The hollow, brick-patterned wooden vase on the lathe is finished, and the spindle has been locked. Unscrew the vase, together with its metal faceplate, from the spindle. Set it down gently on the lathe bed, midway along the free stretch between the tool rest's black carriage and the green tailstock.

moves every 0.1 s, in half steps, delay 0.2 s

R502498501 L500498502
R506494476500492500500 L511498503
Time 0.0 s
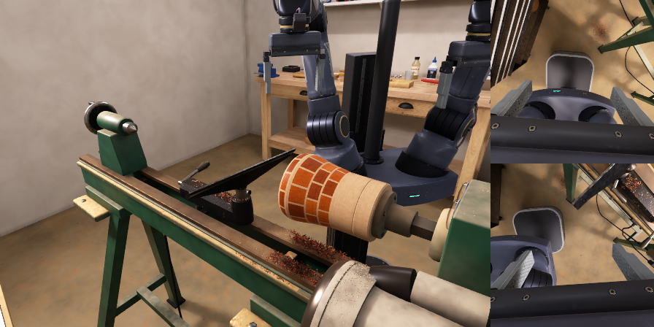C524 R530540440500600500400500494110e552501513 L621547418500600500400500494110e669501478

R513488437499482502500 L528500503
R519486409497474505500 L542500502
R525486399497470505500 L550500504
R523488402499470502500 L557498505
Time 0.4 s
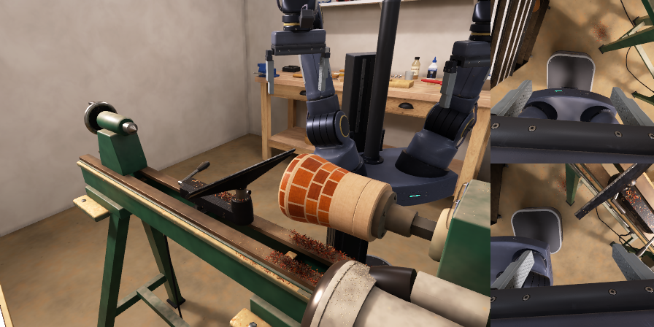C524 R532538429498600499401498483110e545501503 L626547418500600500400500494110e672500480

R521490402497470503500 L561498506
R523494400497470503500 L567498506
R523494402497470505500 L570498507
R523496400497468505500 L572498507
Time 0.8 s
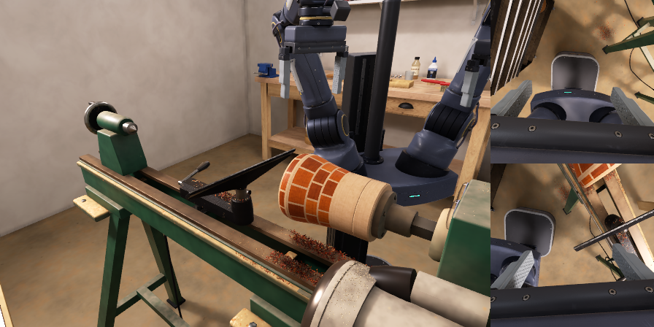C524 R537536408497600498408496462110e533506482 L638547418500600500400500494110e679500484

R523496402497468505500 L570500507
R521500402497468503500e527536390 L567498506
R520504404497472503500e553526405 L564498507
R518512413497476505500e564522418 L559498506
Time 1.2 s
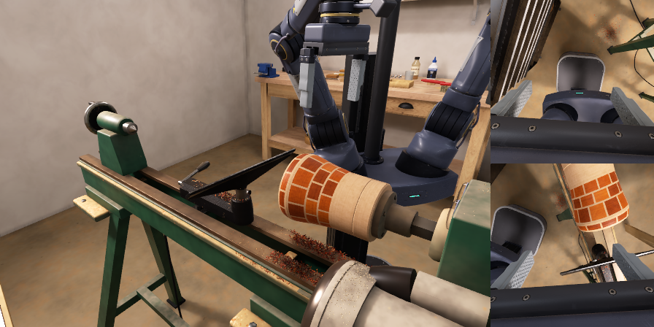C524 R541536386495600495419493442110e534513458 L653547419500600500400500494110e686501489

R521526417497478505500e555530423 L557500506
R518542423497480505500e540540430 L553500505
R514548431497484503500e530544439 L544498504
R509540446499486502500e525538451 L532498504
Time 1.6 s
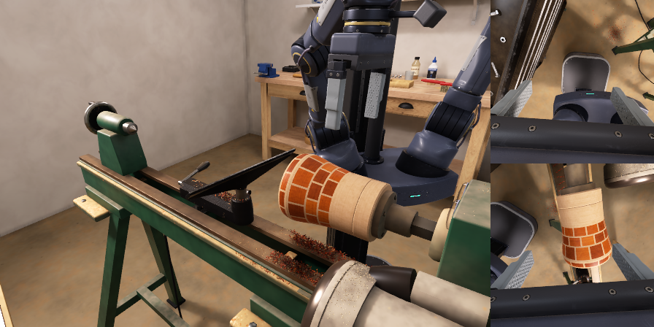C524 R545540370494600494428491431110e543518445 L663547420500600500400500494110e689501493

R505520472e514522474 L516498504
R501504496498498500500e503504495
hold
hold
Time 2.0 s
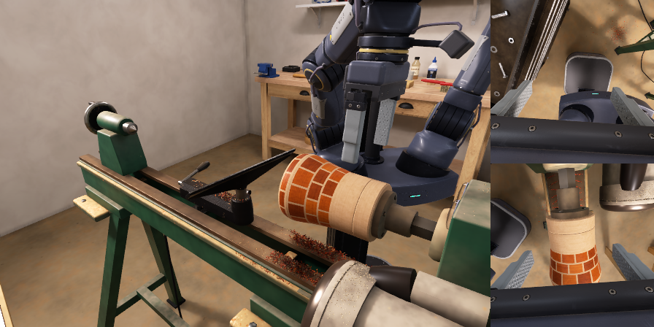C524 R547547360493599493434490425110e548525435 L669547420500600500400500494110e691502495

hold
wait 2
R501496504
L501498504
R499498504
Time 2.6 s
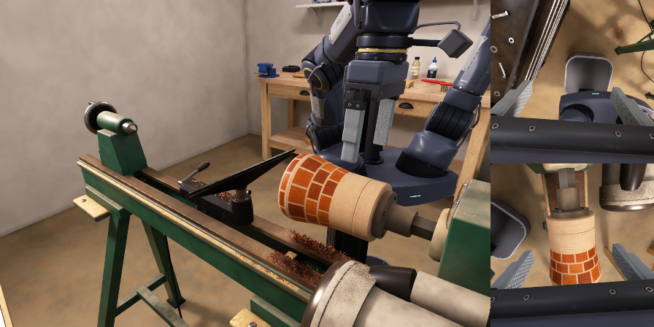C524 R547547361493599492434489425110e548525435 L669547420500600500400500494110e691502495

hold
hold
R495542497508500492500
R490586494517502484500
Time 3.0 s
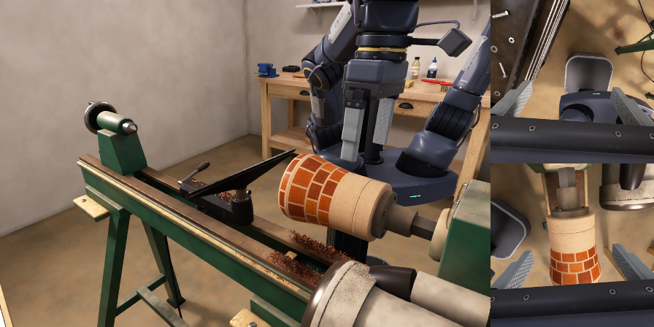C524 R546547361493599492434489425110e548524435 L669547421500600500400500494110e691502495

R485606498522502480500 L498500500
R487600507523500478500
R486582520522500480500
R483564531520500483500
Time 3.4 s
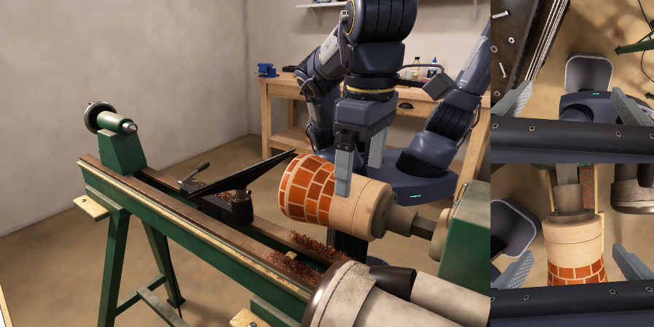C524 R545562360502600502433503426110e543529432 L669547420500600500400500494110e691502495

R475536539513500486500
R466514539508500492460
R467502535503500497460
R476500527502500500460
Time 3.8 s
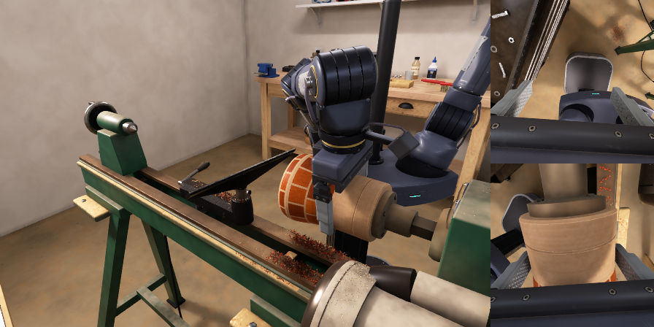C524 R541576365515598516435522427110e535534432 L669547420500600500400500494110e691502495

R481498521500500502500
R477498522499502504500
R475498523494502508500
R474498521491504513500
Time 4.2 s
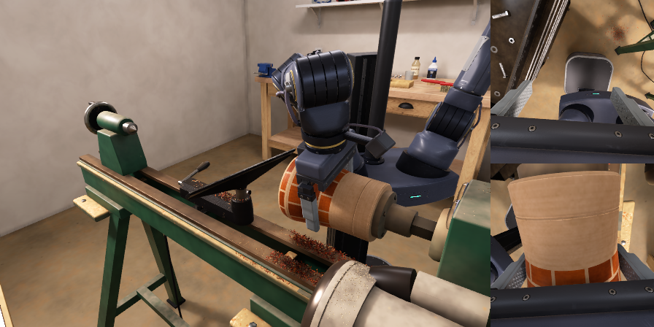C524 R537576368516597517436524427110e531531436 L669547420500600500400500494110e691502495

R474498519488504517500
R474498519484504520500
R473496517481506523500
R471496517478506528500
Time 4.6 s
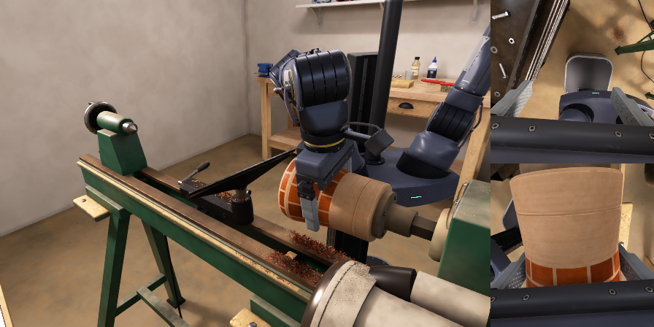C524 R537576369515598514437521425110e529529440 L669547420500600500400500494110e692502495

R471496515474506529500
R471496515472506530500
R473494515472506530500
R475494514478504526500
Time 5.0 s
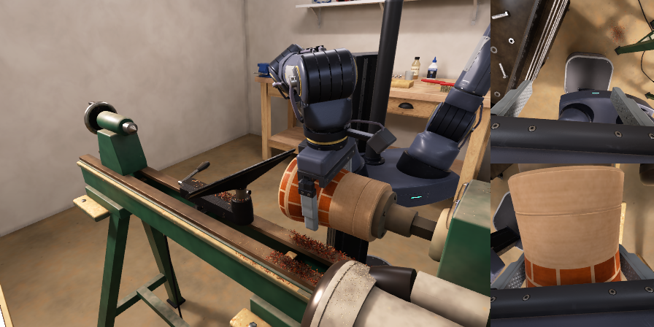C524 R536577368511599510436515425110e529526442 L669547420500600500400500494110e692502496

R475494514474502529500
R473494515471502532500
R472494513467504535500
R470494513466504537500
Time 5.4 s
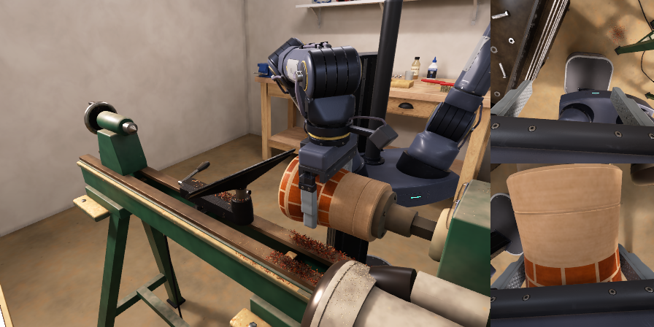C524 R536577368506600503434506425110e529523446 L669547420500600500400500494110e692502496

R470494513464504538500
R470494514464504538500
R471494515464506538500
R471494515464506538500
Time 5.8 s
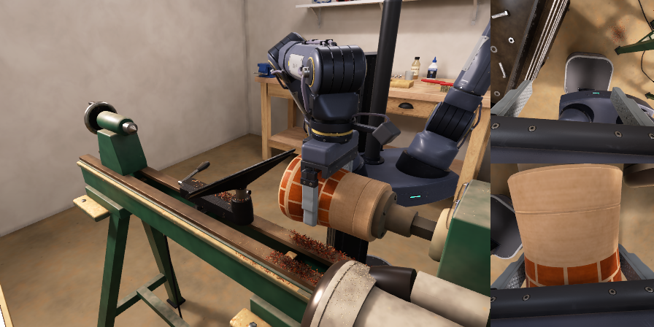C524 R536577368500600496435497424110e529521449 L669547420500600500400500494110e692502495

R471494515464506540500
R471494515464506540500
R473494515466506539500
R472494513464506540500
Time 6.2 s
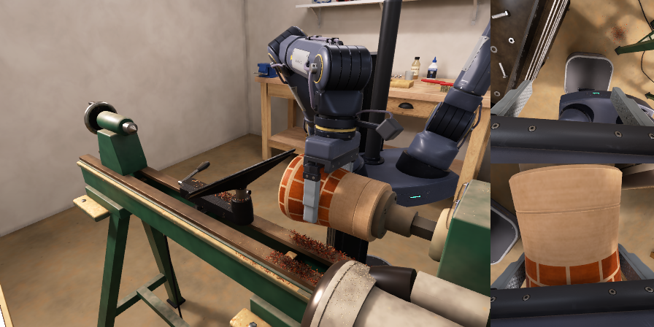C524 R535576367493599487436486425110e530517454 L669547420500600500400500494110e692502495

R472494513463506542500
R472494513461506543500
R473494515464508540500
R475494514468508537500
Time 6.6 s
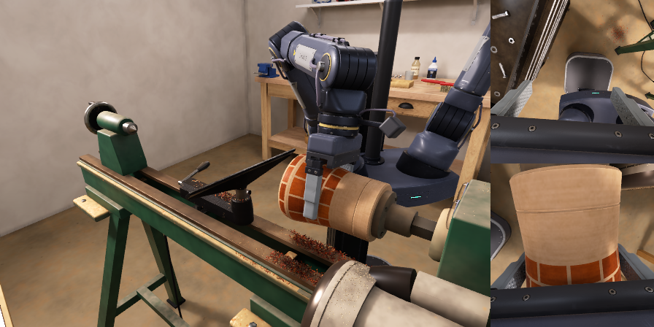C524 R535576367486597479437475426110e530515458 L669547420500600500400500494110e692502496

R475494516473508531500 L499498504
R476494518476508527500
R476494518479508524500
R478494520482508521500
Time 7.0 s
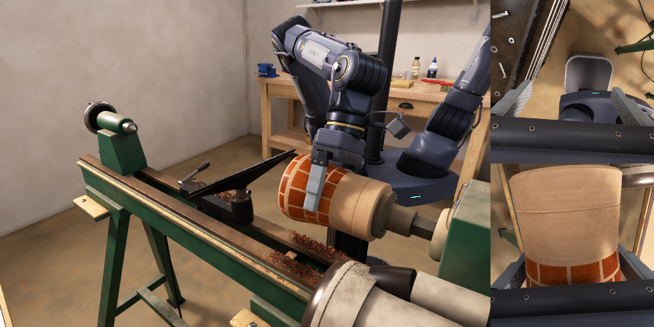C524 R534576366473590465442456432110e532511463 L669547420500600500400500494110e692502495

R478494520485508516500
R478494520487508514500
R479496522490508511500
hold
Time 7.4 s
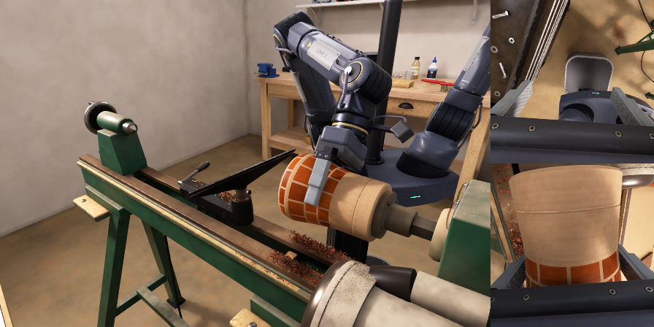C524 R533575365462581454448441439110e534509467 L669547420500600500400500494110e692502495

hold
hold
hold
hold
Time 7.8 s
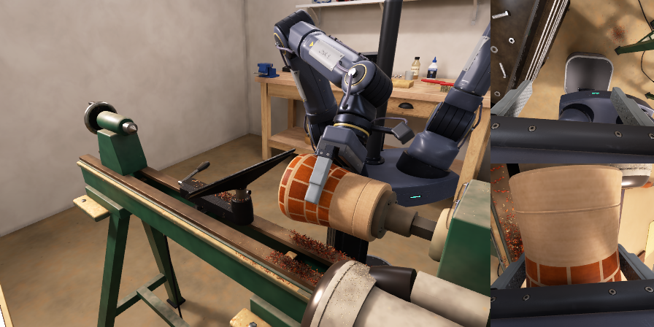C524 R533575365461579453449439440110e534509467 L669547420500600500400500494110e692502495

hold
R483494515482508517500
R487492507467508533500e506496501
R487488505451508545500e517494494
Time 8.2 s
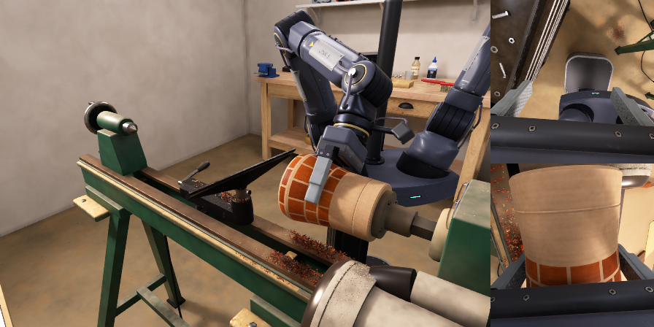C524 R533575365461579453449439440110e534509467 L669547420500600500400500494110e692502495

R489486505444506549500e524498480
R489484505437506553500
R489484507435504555500
R492482508433502556500
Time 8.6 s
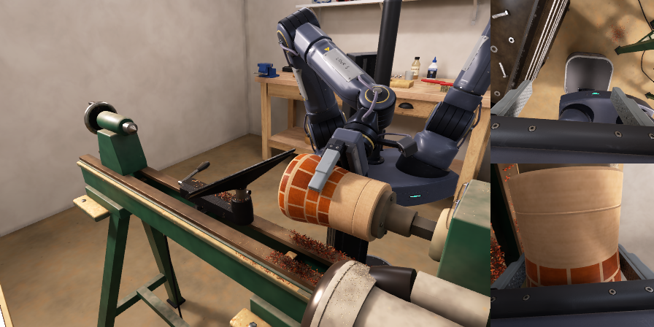C524 R532573364440543432473410467110e538509463 L669547421500600500400500494110e691502495

R494482510431502556500
R497482511433502556500
R499484513433502554500e554576384
R501486514442500547500e571570402
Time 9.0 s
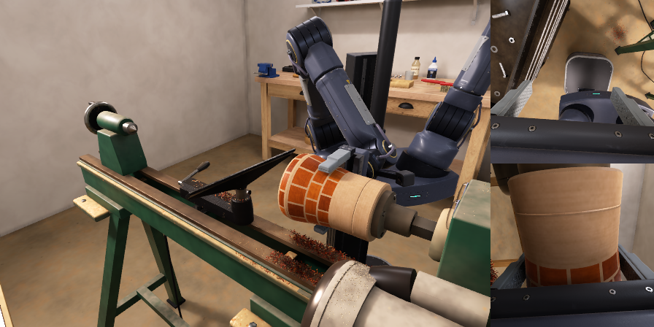C524 R531570363434492426506400505110e541515450 L669547421500600500400500494110e691502495

R503490514451498537510e570562423
R514496505461490516500e553548448
R522500497468482494500e544530469
R523502492475480483500e529518483
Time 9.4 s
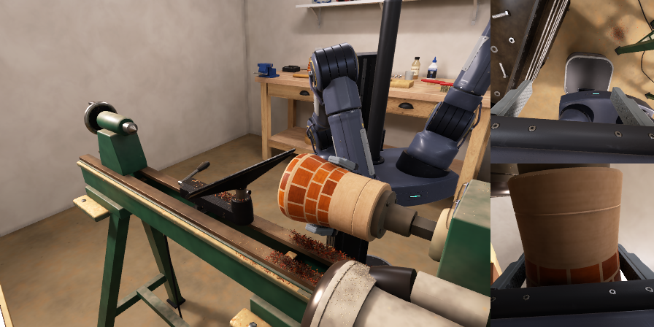C524 R532567364444446437537416539110e553527431 L669547421500600500400500494110e691502495

R519504495483486490500e521516486
R517506496e519514487
R516508496496498501500e526512487
R516508496507508511500e543510489
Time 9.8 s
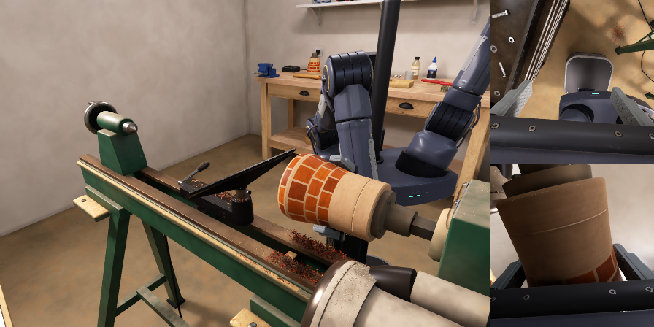C524 R534566363447439441529421555110e559530428 L669547421500600500400500494110e691502495

R516508496515518521500e559510489
R512504499511516520500e549510492
R503498503
hold
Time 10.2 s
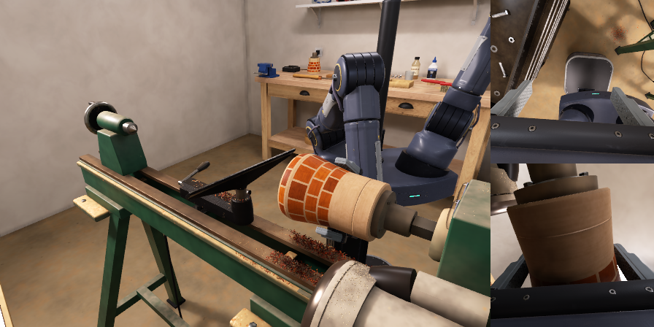C524 R536567362447439441539421547110e568531427 L669547420500600500400500494110e691502495

hold
R500498502500500500500
R500498502
hold
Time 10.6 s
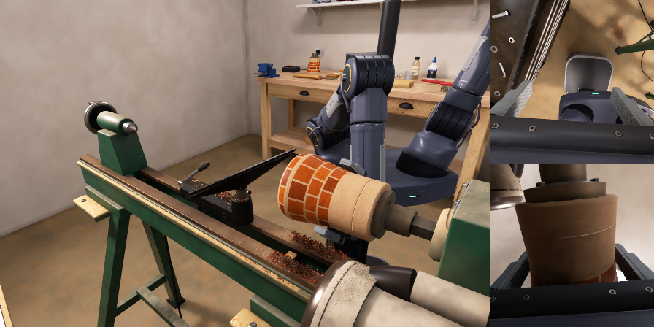C524 R536567362448438442541422546110e569531427 L669547421500600500400500494110e691502495

hold
R502498500
R505500497503500497500e519498503
R503502495518500483500e537470526
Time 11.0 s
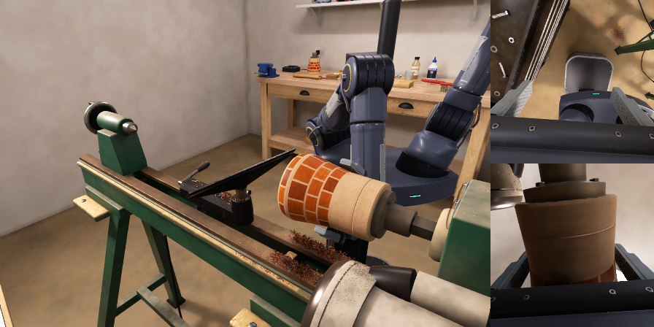C524 R536567362448438441541421546110e568531427 L669547421500600500400500494110e691502495

R499506496536500469500e527436557
R496508499552502452500
R494516499565502439500
R496518501571500435500
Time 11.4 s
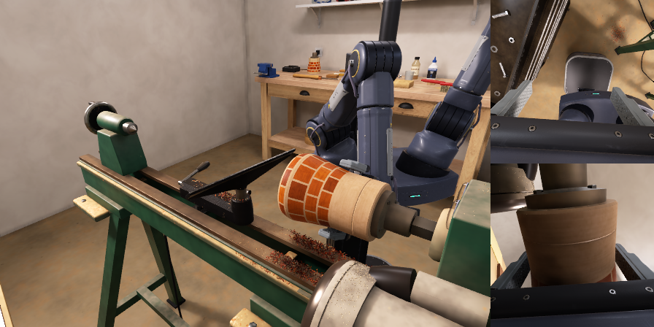C524 R536568360437465430524406525110e571519438 L669547421500600500400500494110e691502495

R501520504571500435500
R507516502565498439500e427462588
R509512502559498446500e437484555
R505512505556498451500
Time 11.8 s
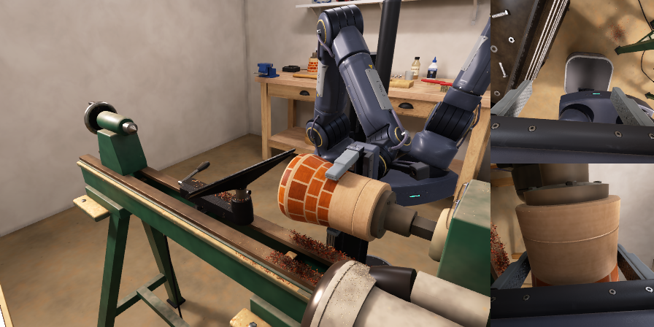C524 R536572361436531430479405477110e556505461 L669547421500600500400500494110e691502495

R506510507554498450500
R507510511554500450500
R506510515559500448500
R509512518566498441500
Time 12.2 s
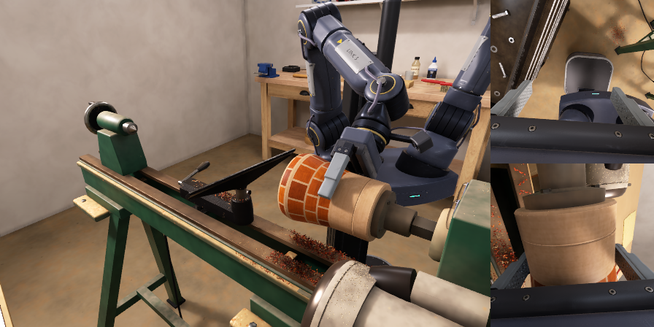C524 R537574361452570448452429448110e549505464 L669547421500600500400500494110e691502495

R507508521567498436500
R504506524567498436500
R502502524562498443460
R500502525556500451460
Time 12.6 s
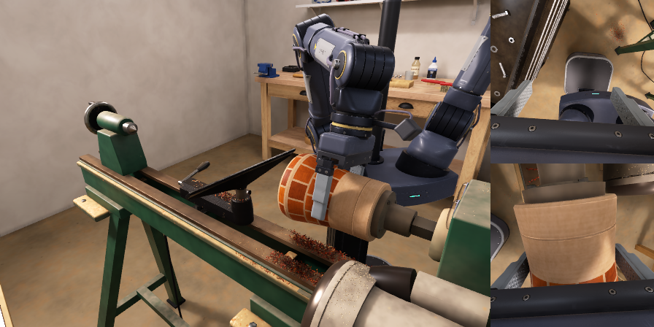C524 R538575365495600493433491426110e543516448 L669547421500600500400500494110e691502495

R498502523541500465460
R493502520522500482500
R489500515504500501490
R486500512486500518490
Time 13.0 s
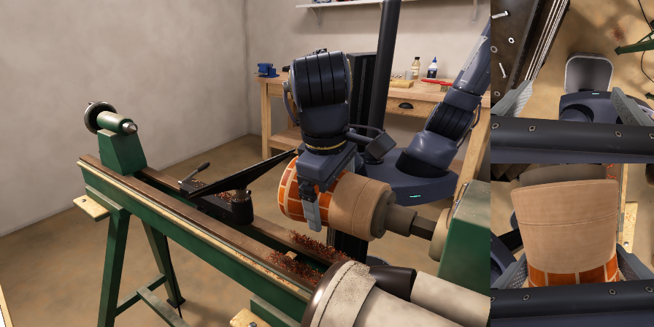C524 R538575368520596521436529428108e540531433 L669547420500600500400500494110e691502495

R483502508467502533490
R481500505450502549500
R478496501442504558500
R478494501437504563500
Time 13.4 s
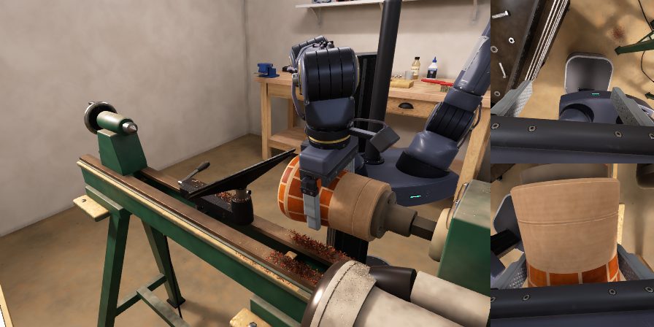C524 R537576367508599506435510425109e540523440 L669547420500600500400500494110e691502495

R478490501435504563500
R478488503433502564500
R481486505435502561500
R483486506440502558500e546478530
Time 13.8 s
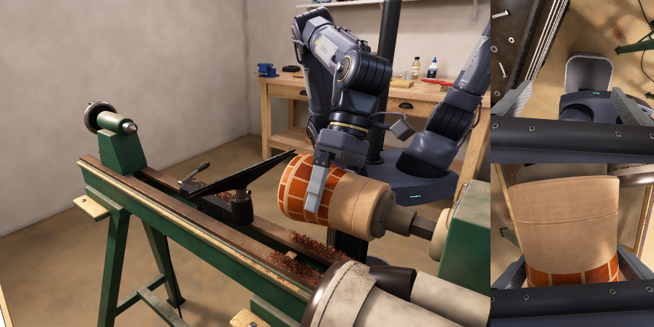C524 R534575365463583458444444439110e545506465 L669547421500600500400500494110e691502495

R485486508443502553500e572484507
R488486511447502550500e581494484
R489486513445502553500e576506458
R491484513443502553500e574524432
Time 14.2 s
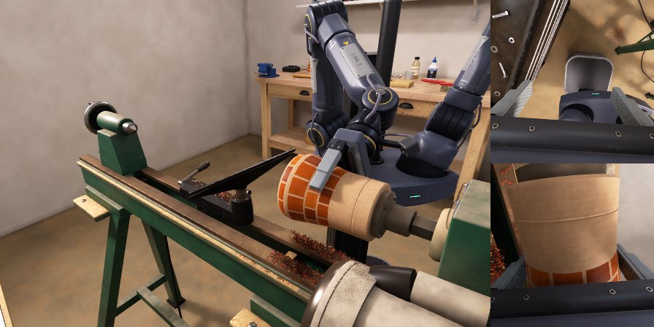C524 R532573363439541432472409469110e558503467 L669547420500600500400500494110e691502495

R491482515440502556500e581546404
R494482516434500559500
R496482517431500562500
R498484519438500557510
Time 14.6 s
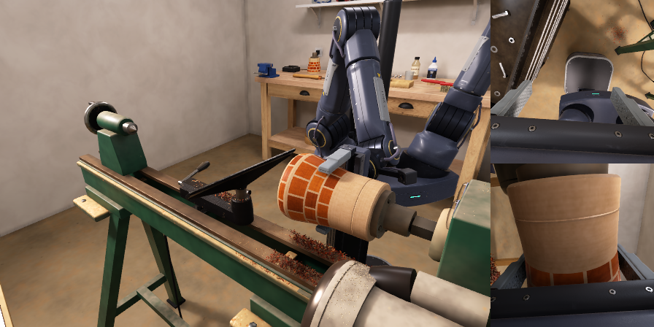C524 R532569363434486426509401510110e573511449 L669547420500600500400500494110e691502495

R501488520446500548500
R505494513461500534500e549592430
R512496497480502519500e549560465
R516498488500500502500
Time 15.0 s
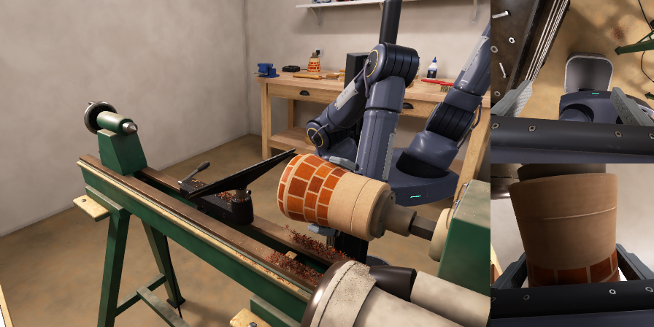C524 R533567364444445438536416541109e582527432 L669547421500600500400500494110e691502495

R511502485522498482500
R504506491540500463500
R502512493559500446500
R505518495567500438500
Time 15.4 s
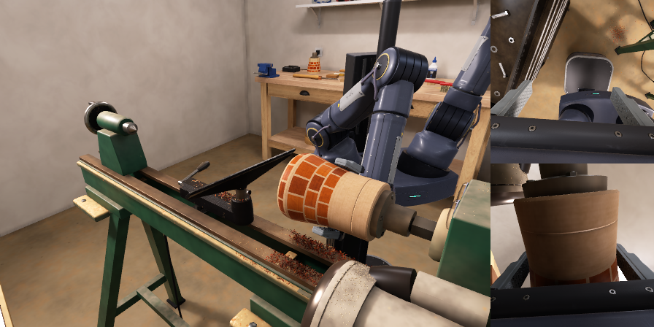C524 R535568362439457433529410532110e586524436 L669547421500600500400500494110e691502495

R504520499571500437500e400410620
R504518501569498438500
R505514503562498443500
R509512502555498449500e419488541
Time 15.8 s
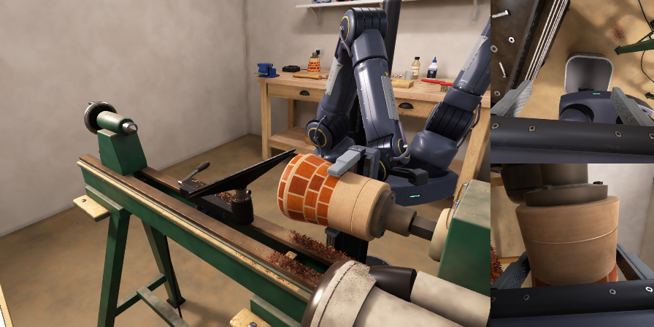C524 R535572361433522429485402484110e567505460 L669547421500600500400500494110e691502495

R507512504553498450500e413504513
R502512510557500449500e420514495
R505510513561498446500
R508512517566498441500
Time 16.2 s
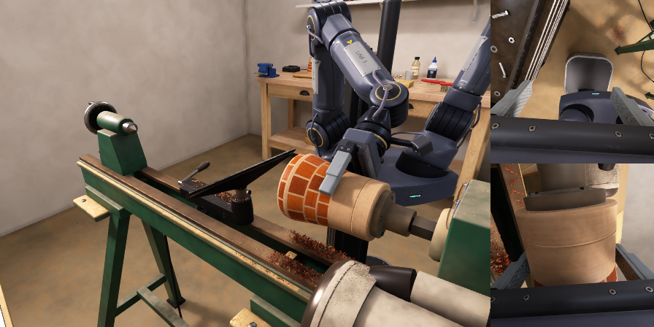C524 R536574361451569447453428449110e551505464 L669547421500600500400500494110e691502495

R509510520571498435500
R506508523569498436500
R502504526565498439460
R500502525559500446460
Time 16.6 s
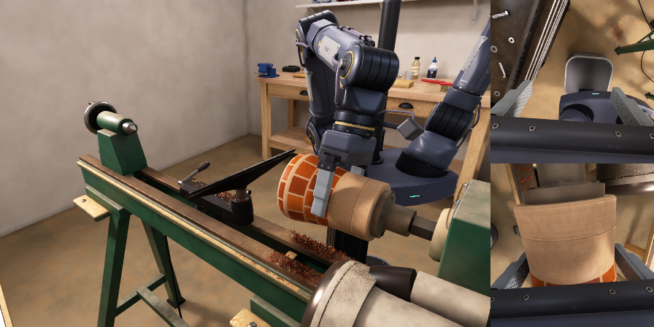C524 R538575365489599487434483427110e545513451 L669547421500600500400500494110e691502495

R499502523551500456460
R497504521533500473500
R492504518
R487504515496500509500
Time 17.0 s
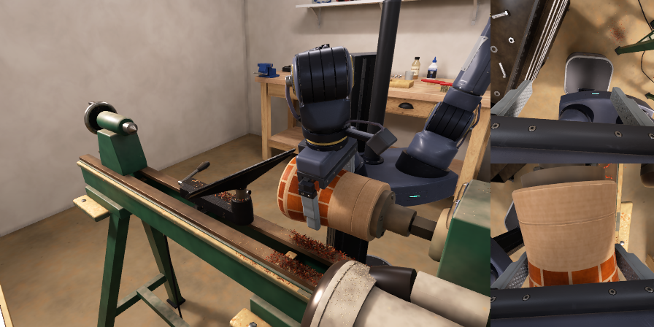C524 R538575368519596519436527428109e541527435 L669547420500600500400500494110e691502495

R484504512480500526500
R481504507460502545500
R480500503447504554500
R478502501441504560500
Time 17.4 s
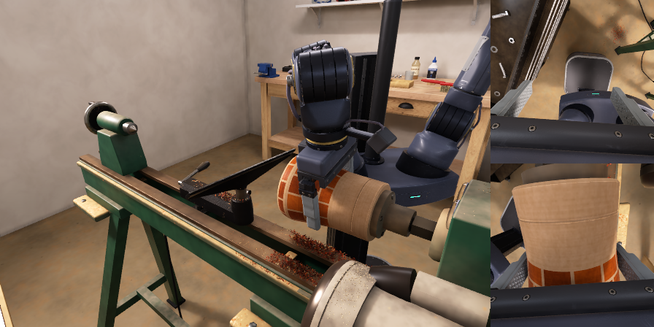C524 R537575368512599510435515426109e541525438 L669547420500600500400500494110e691502495

R476500502439504562500
R476498502437502563500
R478496501441502560500
R480494503442502558500e539476542
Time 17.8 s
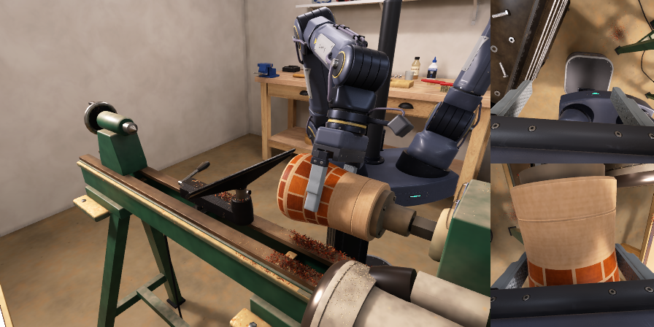C524 R534575365468587463441451436109e546506464 L669547421500600500400500494110e691502495

R483492504445500553500e560482518
R485490506448500550500e578488497
R485490508448502550500
R485488508448502550500
